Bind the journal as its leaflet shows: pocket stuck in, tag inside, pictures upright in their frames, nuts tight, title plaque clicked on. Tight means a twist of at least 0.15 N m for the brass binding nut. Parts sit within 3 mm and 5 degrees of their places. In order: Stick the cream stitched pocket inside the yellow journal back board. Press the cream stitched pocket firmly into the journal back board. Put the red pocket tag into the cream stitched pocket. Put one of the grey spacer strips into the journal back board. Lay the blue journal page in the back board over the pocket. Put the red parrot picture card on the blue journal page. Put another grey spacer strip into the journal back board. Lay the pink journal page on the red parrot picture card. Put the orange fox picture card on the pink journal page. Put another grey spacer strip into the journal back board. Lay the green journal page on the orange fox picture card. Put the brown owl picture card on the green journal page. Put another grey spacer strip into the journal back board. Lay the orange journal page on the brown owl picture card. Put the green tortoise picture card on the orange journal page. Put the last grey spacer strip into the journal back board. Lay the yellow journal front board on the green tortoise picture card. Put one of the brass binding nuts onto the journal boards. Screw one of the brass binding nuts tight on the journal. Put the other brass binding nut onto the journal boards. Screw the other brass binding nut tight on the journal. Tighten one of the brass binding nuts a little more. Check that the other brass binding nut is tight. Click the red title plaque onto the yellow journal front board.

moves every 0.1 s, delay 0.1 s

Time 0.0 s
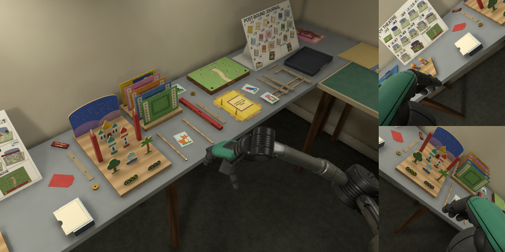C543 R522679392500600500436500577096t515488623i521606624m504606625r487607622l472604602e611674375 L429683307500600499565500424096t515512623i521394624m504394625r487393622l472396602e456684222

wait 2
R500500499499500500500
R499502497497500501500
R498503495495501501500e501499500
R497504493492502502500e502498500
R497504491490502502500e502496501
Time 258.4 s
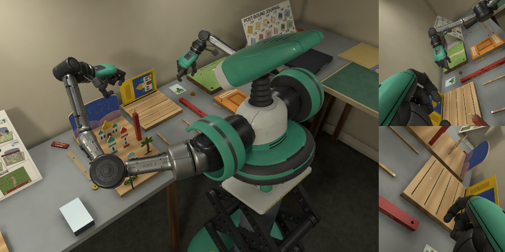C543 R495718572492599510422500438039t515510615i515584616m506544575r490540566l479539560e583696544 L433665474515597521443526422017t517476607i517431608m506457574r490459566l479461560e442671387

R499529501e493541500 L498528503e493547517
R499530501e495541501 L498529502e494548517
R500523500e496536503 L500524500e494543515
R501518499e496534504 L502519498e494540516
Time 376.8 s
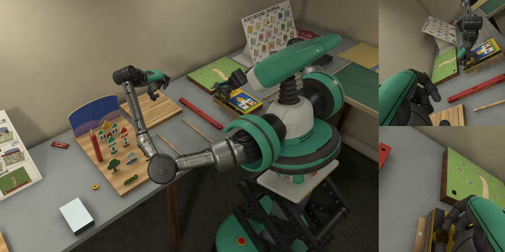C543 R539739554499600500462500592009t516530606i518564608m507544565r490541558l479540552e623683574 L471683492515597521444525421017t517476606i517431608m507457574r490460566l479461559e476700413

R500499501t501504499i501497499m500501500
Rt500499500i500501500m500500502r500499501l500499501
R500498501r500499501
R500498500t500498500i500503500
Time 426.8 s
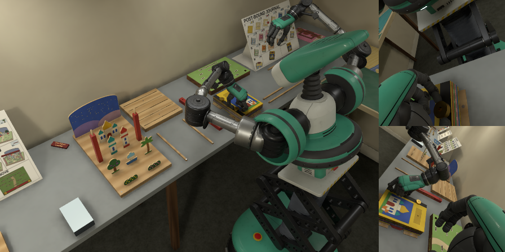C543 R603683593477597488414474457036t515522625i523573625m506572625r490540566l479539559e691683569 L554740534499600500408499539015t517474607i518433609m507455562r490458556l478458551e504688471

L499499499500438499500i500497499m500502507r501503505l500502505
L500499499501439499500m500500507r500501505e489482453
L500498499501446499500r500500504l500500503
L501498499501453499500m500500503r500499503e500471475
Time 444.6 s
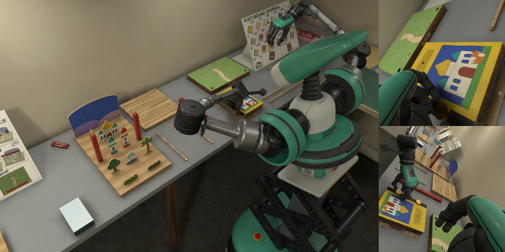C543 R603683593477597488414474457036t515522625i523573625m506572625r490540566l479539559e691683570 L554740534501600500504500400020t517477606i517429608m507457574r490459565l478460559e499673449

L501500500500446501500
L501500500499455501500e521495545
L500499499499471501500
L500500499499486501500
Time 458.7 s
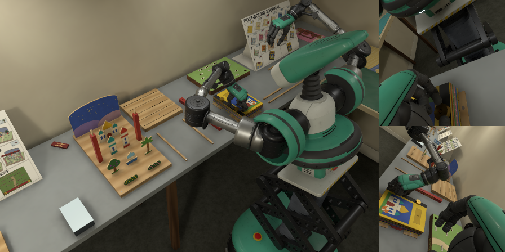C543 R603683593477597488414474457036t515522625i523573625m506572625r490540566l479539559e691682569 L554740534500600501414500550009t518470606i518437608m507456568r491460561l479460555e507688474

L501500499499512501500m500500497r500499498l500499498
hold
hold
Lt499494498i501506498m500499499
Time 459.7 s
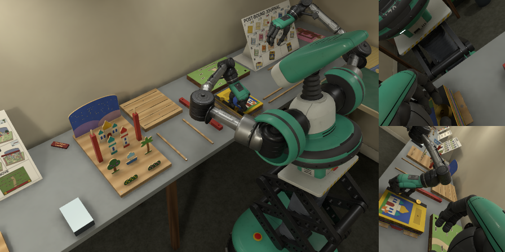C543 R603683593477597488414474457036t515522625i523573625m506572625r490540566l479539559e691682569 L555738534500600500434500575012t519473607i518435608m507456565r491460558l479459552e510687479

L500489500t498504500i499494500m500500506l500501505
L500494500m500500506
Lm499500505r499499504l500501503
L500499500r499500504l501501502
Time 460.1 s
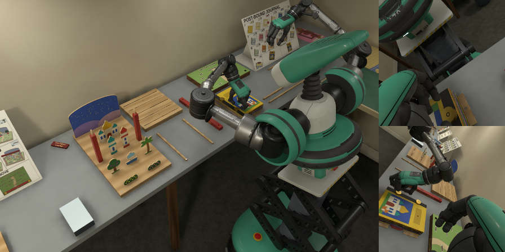C543 R603683593477597488414474457036t515522625i523573625m506572625r490540566l479539559e691682569 L555734534500600501434500575020t517478607i517429608m507456571r491460561l479461556e510685479

Lm500500502r499499503l500500502
Lr500500502
L500506500500496500500i500501500l500500501
L500516500500490500500
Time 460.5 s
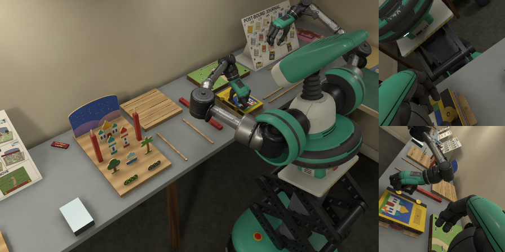C543 R603683593477597488414474457036t515522625i523573625m506572625r490540566l479539559e691682569 L555734534500600500434500575020t517478607i517428608m506456574r490459564l478461559e510684479

L499518500500477500500r500501501
L499511500500460500500e481504471
L499502500500448500500e477497460
L499499499500444499500
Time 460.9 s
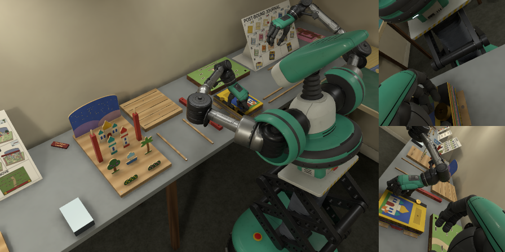C543 R603683593477597488414474457036t515522625i523573625m506572625r490540566l479539559e691682569 L555740534499600500414499551020t517478607i517429608m506456574r490460566l478461559e506687473

L499498499501444499500e481493452
L499499500501443499500
L499498500501445499500e490483457
L500499499501449499500
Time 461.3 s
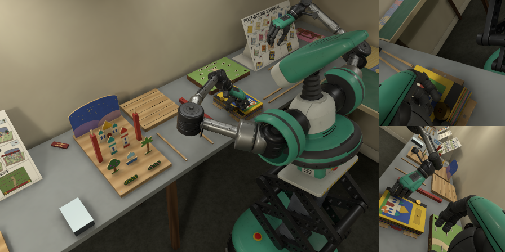C543 R603682593477597488414474457036t515522625i523573625m506572625r490540566l479539559e691682569 L554740534499600500401499485020t517478607i517429608m506456574r490460566l478461559e498684455

L500499499501453500500e500469474
L500499499501460499500
L500498499501469499500
L501499500500482500500
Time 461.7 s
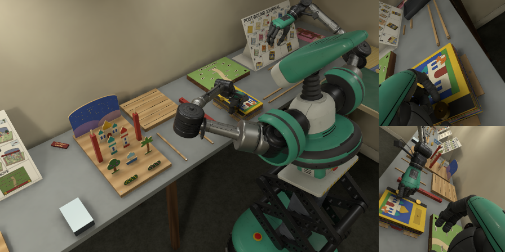C543 R603683593477597488414474457036t515522625i523573625m506572625r490540566l479539559e691683569 L554740534500600500439500421020t517478607i517429608m506456574r490460566l478461559e498674445

L501499500500493500500
hold
hold
Lt500499500i500501500
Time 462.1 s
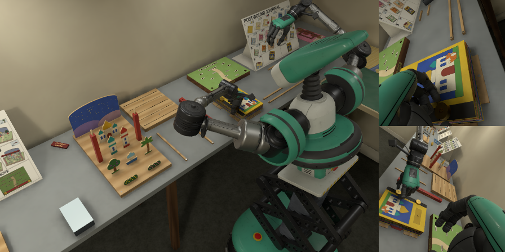C543 R603683593477597488414474457036t515522625i523573625m506572625r490540566l479539559e691683569 L554740534500600500452500412020t517478607i517429608m506456574r490460566l478461559e498672444

Lt500495500i501505500
L500499499
L500500499t500496500i500505500
L500500499500501500500i500505500
L501500499500507500500t500498500i500501500
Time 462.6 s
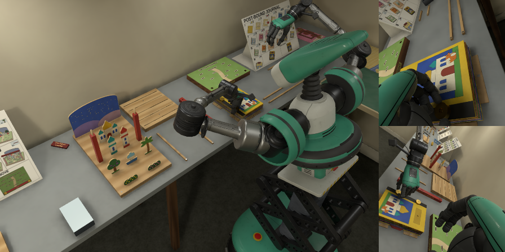C543 R603683593477597488414474457036t515522625i523573625m506572625r490540566l479539559e691683569 L554739534500600500452500412013t517473607i517434608m506456574r490460566l478461559e498672443

L500500500500516500500t500498500
L500500500500529501500t500497499i500499499e495526506
L500500500500540501500t500498499i500501499e496536515
L501501500500548500500i501505498m500500499r500500499
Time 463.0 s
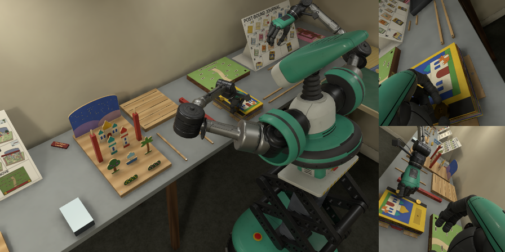C543 R603683593477597488414474457036t515522625i523573625m506572625r490540566l479539559e691682569 L554739534499600500435500424010t517471607i517434608m506456574r490460566l478461559e497676445

L501501500500552499500t500496498i501508497m500500497r500500497l501499498
L501500500500555500500t501493497i502509497e510515541
L501500501500556500500m500500497r500500497l501499497
L501500501500556500500t499491496i502508497m500500497r500500497e519505549
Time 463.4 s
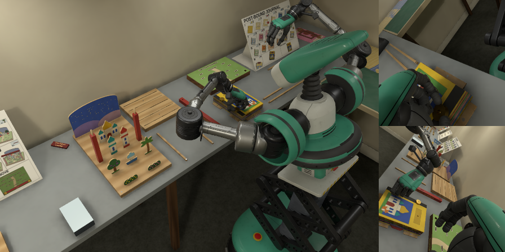C543 R603683593477597488414474457036t515522625i523573625m506572625r490540566l479539559e691682569 L555740533500600500401500485009t519471606i518436607m507456571r490460564l479461558e499687456

L501500501500556500500t497491496i501508497m500500497l500500498
L501500502500550501500m500500497r500500497l500500498e523494541
L502500503500541501500t495492497i500506498m500500497l500500498
L503500503500527502500m500500497r500499497l500499498
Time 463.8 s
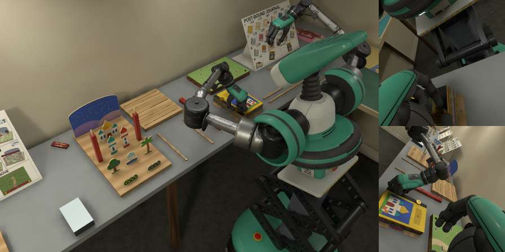C543 R602683593477597488414475457036t515522625i523573625m506572625r490540566l479539559e691683569 L554740532501600500418501557005t523468606i519439607m507456568r490460561l479460555e506689473

Lt493495498m500500497l500499498
L504500504t492498498i501504498r500499498l500499498
L504500504501500501500t492499499i500503499m500499498r500499499
Lt493500499i501502499m500499500r500498500
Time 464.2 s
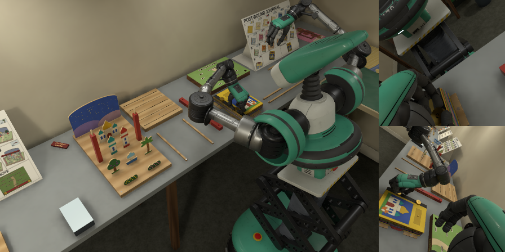C543 R602682593477597488414475457036t515522625i523573625m506572625r490540566l479539559e691682569 L554740532501600499433501575003t524466606i518440607m507456564r490459558l478459552e509688478

Lt493501500i500501500m500500502r500499501l501500501
Lt496501500r500500501l500500501
L504499504t499500500i499500500m500500499r500501500
Lt499500500i500499500r500501499l500500499
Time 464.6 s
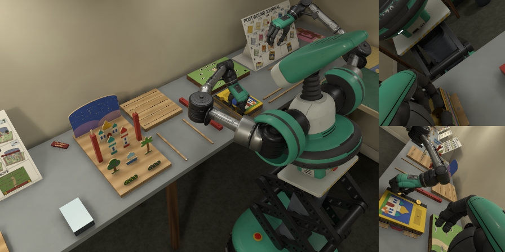C543 R602682593477597488414475457036t515522625i523573625m506572625r490540566l479539559e691682569 L554740532501600500433501575003t524466606i518440607m507456565r490458558l479459552e509688478

L503498504t499501500i500499500e502494503
L502496503t498502500i500498500
L502493502t498502501i500498500
L501489501t497506499i499494499m500501502r500500502l500500502
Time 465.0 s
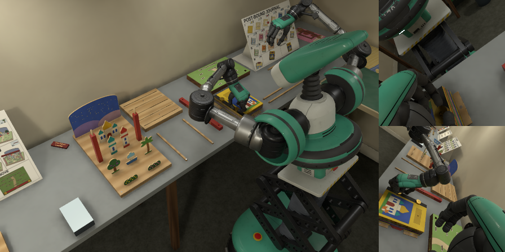C543 R603683593477597488413474457036t515522625i523573625m506572625r490540566l479539559e691683569 L555739533501600500434500575007t526468606i518438608m507456563r490459557l478459552e510687479

L501488500t493508498i499491500m500501506l500501504
L500489500t493508499r500501505l500501503
Lt494504501m500500506l501502503
Lm500500505l501501503
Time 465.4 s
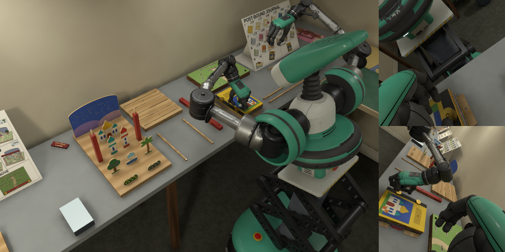C543 R603683593477597488414474457036t515522625i523573625m506572625r490540566l479539559e691683569 L555735533500600500434500575018t520477605i517430607m507457568r490459560l478460555e510685479

Lm500500504r500500502l501501503
Lr500500502
Lm500500501r500500502l500500502
R499500499 L499498499r500500502
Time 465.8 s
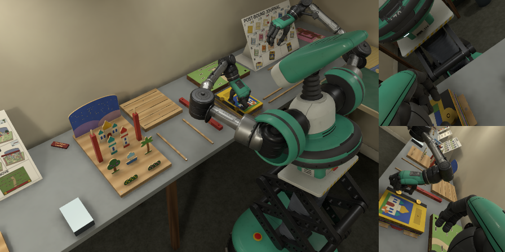C543 R603683593477597488414474457036t515522625i523573625m506572625r490540566l479539559e691683569 L555734533500600500433500575020t517478607i517429607m507457573r491460564l479462558e510685479

R498502497 L497497498500498500500
R493506491501500499500 L491493495500493499500
R487512483501501498500 L484487491500487497500
R478519473501501497500 L476480487500481496500m500500501e481493467
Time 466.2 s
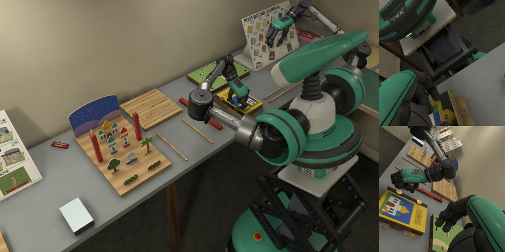C543 R601684591478597489413475457036t515522625i523573625m506572625r490540566l479539559e691683569 L553732532501600500429500570020t517478607i517429607m507457574r491460566l479461559e509685477

R472525466502501496500 L469474483500475496500e479491457
R469528462502500496500 L464471481500472495500e479494450
R468529460502501496500 L463470480500470495500e482495448
R467531460502501496500 L463471480500470495500e486497447
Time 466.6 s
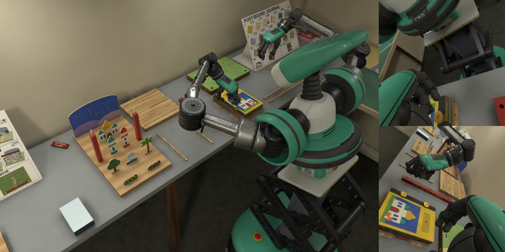C543 R590695578483598491412481457036t515522625i523573625m506572625r490540566l479539559e691683570 L540722525507600502409505542020t517478607i517429607m507457575r491460566l479461559e501682461

R466530460502501496500 L463469480500470495500e491494449
R467530459502501496500 L462469479500470494500
R467530459503501496500 L463469479500470494500
R467530459503501496500 L463470479500470495500
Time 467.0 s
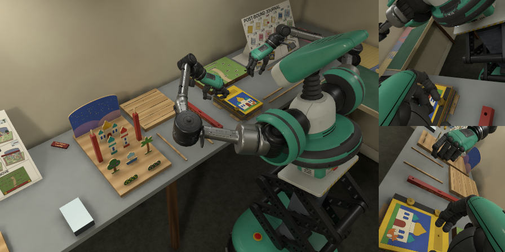C543 R576707561490599494410489458036t515522625i523573625m506572625r490540566l479539559e684683573 L525710517512599507401512500020t517478607i517429607m507457575r491460566l479461559e496680440

R466530460502501497500 L463469480500471495500
R467530460502501497500 L463469479500471495500
R468530461502501496500 L463469479500470495500
R471526465502501497500e457496506 L464470479500470495500
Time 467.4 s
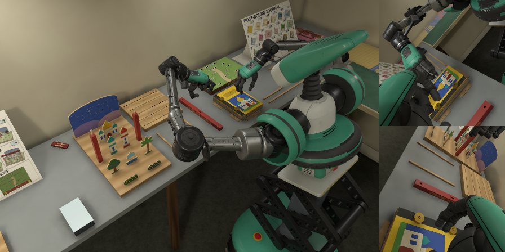C543 R563720545496600498409495459036t515522625i523573625m506572625r490540566l479539559e669683578 L510697509515598513411519460020t517478607i517429607m507457575r491460566l479461559e497681423

R475521471502501498500 L465470480500471495500e508499470
R483514481501501499500 L469474482500474496500e509499476
R491508490501501499500 L474477485500478497500e507499482
R497504496 L482485490500485498500e506500488
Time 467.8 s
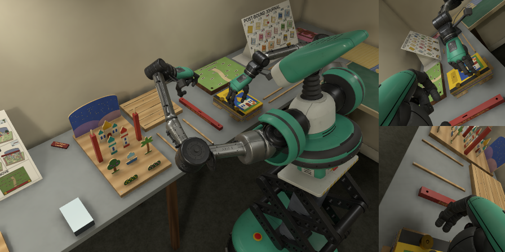C543 R554728535500600499409500460036t515522625i523573625m506572625r490540566l479539559e654682580 L497686501516597519434525429020t517478607i517429607m507457575r491460566l479461559e501681410

L490490494500492499500
L496496498500496500500
R500500500
hold
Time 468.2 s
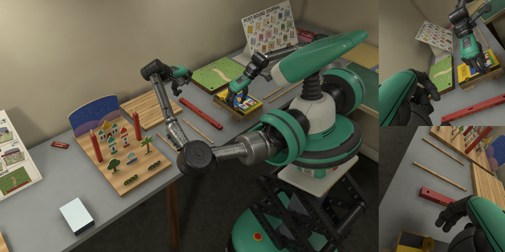C543 R554728534500600500408500460036t515522625i523573625m506572625r490540566l479539559e652682580 L493683499515597521443526422020t517478607i517429607m507457575r491460566l479461559e502680407

hold
R500501500
R501506500
R503513499
R503516499
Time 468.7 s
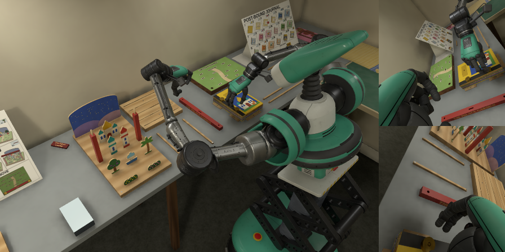C543 R554729534500600500408500460036t515522625i523573625m506572625r490540566l479539559e652682580 L493683499515597521443526422020t517478607i517429607m507457575r491460566l479461559e502680407

R503516499
R502510500
R501506500
hold
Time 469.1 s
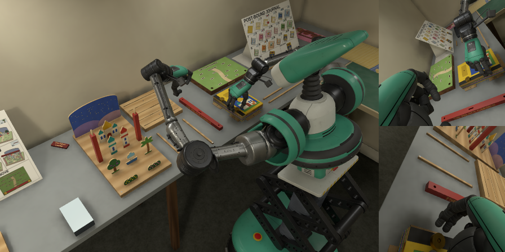C543 R555735534500600500408500460036t515522625i523573625m506572625r490540566l479539559e653685580 L493683499515597521443526422020t517478607i517429607m507457575r491460566l479461559e502681407

hold
hold
R501500500t500504500i500498500m500497500
Rt500509500i500492500m500491500
R501500500t500513500i500489500m500488500
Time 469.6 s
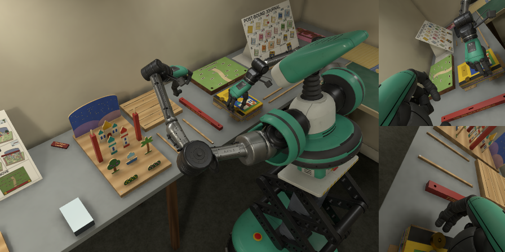C543 R555735534500600500408500460035t515522625i523572625m506572625r490540566l479539559e653685580 L493683499515597521443526422020t517478607i517429607m507457575r491460566l479461559e502680407

R501501500i500488500m500489500
Rt501510497i500497499m500496498r500500499
R501502500500501500500t502522491i499493497m499490494r500500497l500500498
R501502500500505500500t504532485i498489495m499485492
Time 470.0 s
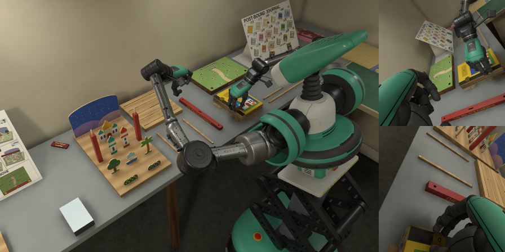C543 R555735534500600500408500460018t515530625i524562626m506564626r490540566l479539559e653685580 L493683499515597521443526422020t517478607i517429607m507457575r491460566l479461559e502680407

R500501500500512500500t504531485i498488495m499484492r500500497l501500497
R499500500500524500500t503531485i498487494m499483491r500500497
R499500500500534500500m499482491r500500497l501501497
R498500500500540500500m500481491r500500497
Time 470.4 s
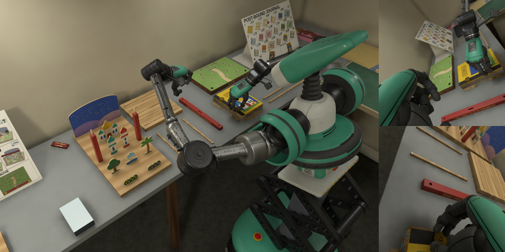C543 R555736534500600500403500476013t517535623i524561624m505565625r490540562l479539556e653684580 L493683499515597521443526422020t517478607i517429607m507457575r491460566l479461559e502681407

R498501502500542500500t501527487i498492497m501480490r500500497l500500498e477490497
R498503503501542500500t502526486i498491497m501480491l500500498
R499503504501542500500t504528486m500479491r500501497l500500498 L499500501
R499503504501542500500e462494493
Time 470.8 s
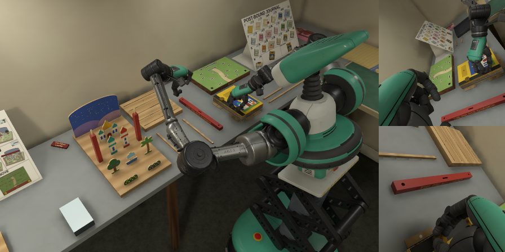C543 R555735533500600499405500530004t515540621i523554622m506565624r490540559l479540553e645680579 L493683499515597521443526422020t517478607i517429607m507457575r491460566l479461559e502680407

R500503505500541499500t505526488i498495498m498481493l500501499e460495490
R501503505500535499500t506523489i499497499m497482493r499501499e466496490
R502504505500527499500t506521490i499498499m498483494
R503504504501515499500t506519492i499499500m499484495r500501499l500501499
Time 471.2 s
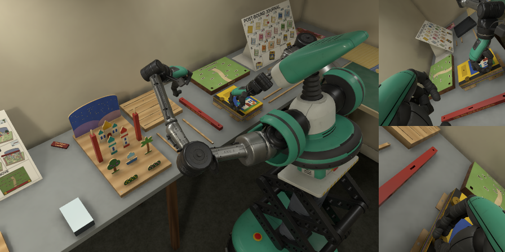C543 R554735533499600499434499575003t512540622i522551621m506564625r490541557l479541552e630678576 L493683499515597521443526422020t517478607i517429607m507457575r491460566l479461559e502681407

R504504504500506498500t505517492i499501500m499486495r500502499
R504504504500502498500t505515494i500502501m499486496
Rt505510497i500504502m499489497
Rt504505499i501507502m500492498r500500501l500500501
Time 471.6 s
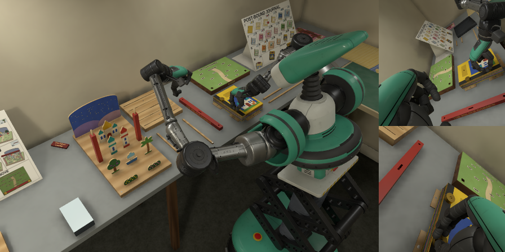C543 R553735533499600500443499582003t512539622i522551621m506564625r490543556l478541551e627678575 L493683499515597521443526422020t517478607i517429607m507457575r491460566l479461559e502681407

R504504504t504503499i501509502m500493498
Rt504495501i501513503m500499499r500499502l501499503
Rt503485502i501518504m499506500r500498506l501498506
Rt502483502i501519504m499508500r500498508l500499504
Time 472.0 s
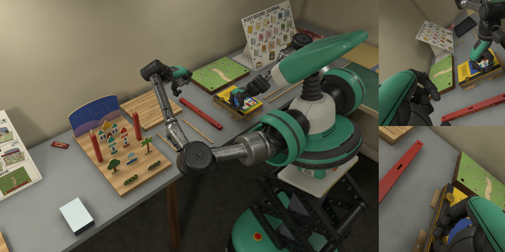C543 R553735533499600500444499583006t514538622i523553621m507565625r490542558l478541553e626678575 L493683499515597521443526422020t517478607i517429607m507457575r491460566l479461559e502681407

Rt500486501i501518503m500508501l500499502
Ri500506501m500504501r500499503l500500502
Rm500501500r500500502
Rm500499500
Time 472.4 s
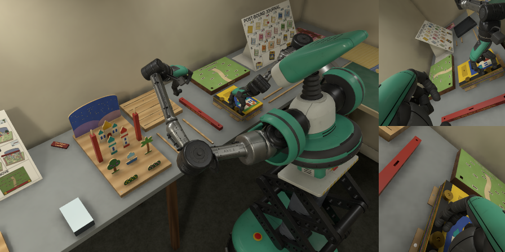C543 R555736534500600500444500583036t515522624i524573625m506573625r490540565l478539557e627678575 L493683500515597521443526422020t517478607i517429607m507457575r491460566l479461559e502681407

Ri500499500m500499500l500500502
R500498500t500501500
R500490500
R500481500
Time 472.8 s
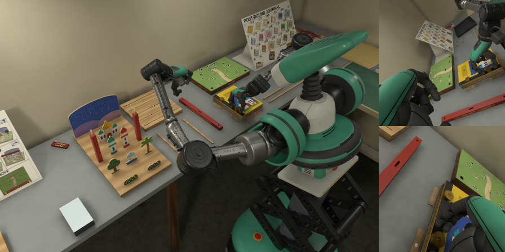C543 R554735534500600500444500583037t515521624i524573626m506572625r490540566l478540559e627678575 L493683499515597521443526422020t517478607i517429607m507457575r491460566l479461559e502681407

R501476500
R501477500
R500485500
hold
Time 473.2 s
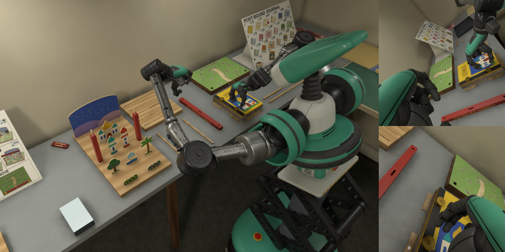C543 R554726534500600500444500583036t515522624i524572626m506572625r490540566l478540560e628675575 L493682499515597521443526422020t517478607i517429607m507457575r491460566l479461559e502681407

R500499500
hold
hold
R501502500500493500500e507499502
R501504500500486500500
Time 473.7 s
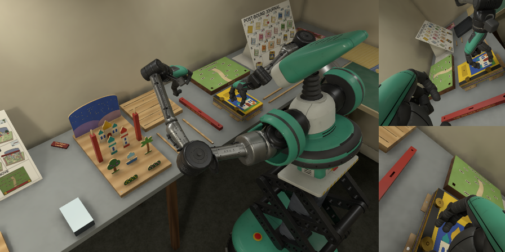C543 R554726534500600500444500583036t515522624i524572626m506572625r490540566l478540560e628675574 L493683499515597521443526422020t517478607i517429607m507457575r491460566l479461559e502681407

R501507500500477500500
R501509500499471500500
R501509500499468500500e533511510
R501509500500467500500e532511508
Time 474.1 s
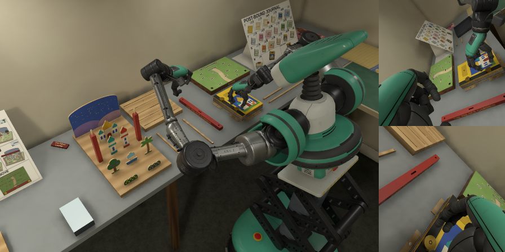C543 R555729534500600500419500559036t515522624i524572626m506572625r490540566l478540560e636677577 L493683499515597521443526422020t517478607i517429607m507457575r491460566l479461559e502681407

R501509499500467500500e529511506
R501510499499467500500e527513505
R501509500499467501500e524512503
R501508501499467501500e520510502
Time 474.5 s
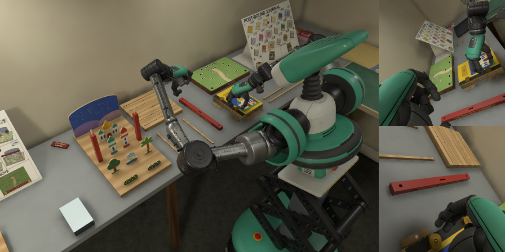C543 R555732534501600500403501523036t515522624i524572626m506572625r490540566l478540560e647681580 L493683499515597521443526422020t517478607i517429607m507457575r491460566l479461559e502680407

R501507501499467500500
R501505501499468500500
R500503500500474500500
R500503500500480501500
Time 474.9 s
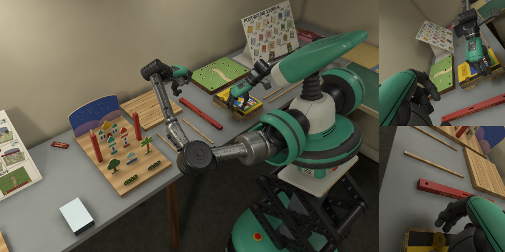C543 R555735534500600500404500472036t515522624i524572626m506572625r490540566l478540560e653685580 L493683499515597521443526422020t517478607i517429607m507457575r491460566l479461559e502681407

R500502500500489500500
hold
hold
hold
